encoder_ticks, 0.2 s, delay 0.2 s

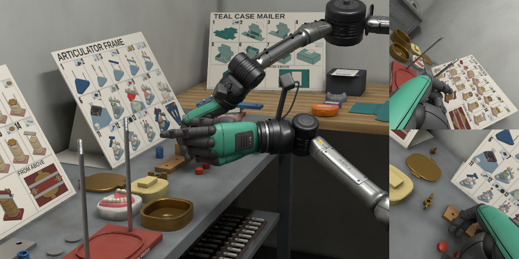R joints 107 1 -108 70 65 -65 82, 609 98 44, 0 0 -100, 100 -3 0, 35, tips 15 22 124, 24 72 126, 6 72 126, -10 40 66, -21 39 59. L joints 6 35 -10 130 -41 -64 154, 552 315 168, 99 -13 -1, -13 -99 -1, 63, tips 14 6 124, 15 -100 125, 6 -43 74, -10 -41 66, -21 -39 60. Torso joints 199. Base. Camera 94 1347 479, 37 -89 -27, -92 -38 -1
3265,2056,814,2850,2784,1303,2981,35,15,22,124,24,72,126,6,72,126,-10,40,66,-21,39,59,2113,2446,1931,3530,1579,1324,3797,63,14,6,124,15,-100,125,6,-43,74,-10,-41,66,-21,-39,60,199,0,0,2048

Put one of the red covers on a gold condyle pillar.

3235,2049,801,2838,2758,1321,2996,10,15,35,124,24,60,126,6,60,126,-10,40,65,-21,40,58,2114,2446,1931,3530,1578,1324,3797,63,14,6,125,15,-101,126,6,-43,74,-10,-40,66,-21,-39,60,199,0,0,2048
